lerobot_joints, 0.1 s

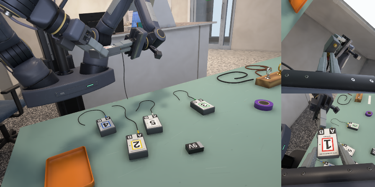R joints -6 37 8 79 26 69 82, 504 2 279, -16 73 -66, 98 21 0, 54. L joints 21 33 7 109 74 73 156, 470 89 272, 21 -98 0, 49 10 86, 7. Torso joints 502. Camera 1022 -207 362, -76 52 -40, 59 80 -9
{"right_j1.pos": -5.9, "right_j2.pos": 37.5, "right_j3.pos": 7.8, "right_j4.pos": 78.8, "right_j5.pos": 25.8, "right_j6.pos": 69.5, "right_j7.pos": 81.8, "right_grip.pos": 49, "left_j1.pos": 20.6, "left_j2.pos": 33.1, "left_j3.pos": 6.7, "left_j4.pos": 109.4, "left_j5.pos": 73.6, "left_j6.pos": 73.2, "left_j7.pos": 155.6, "left_grip.pos": 7, "t1.pos": 502.0}

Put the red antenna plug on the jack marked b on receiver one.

{"right_j1.pos": -5.8, "right_j2.pos": 37.5, "right_j3.pos": 7.9, "right_j4.pos": 78.8, "right_j5.pos": 25.8, "right_j6.pos": 69.5, "right_j7.pos": 81.7, "right_grip.pos": 41, "left_j1.pos": 20.2, "left_j2.pos": 33.3, "left_j3.pos": 6.9, "left_j4.pos": 109.6, "left_j5.pos": 74.0, "left_j6.pos": 72.6, "left_j7.pos": 155.4, "left_grip.pos": 0, "t1.pos": 502.1}
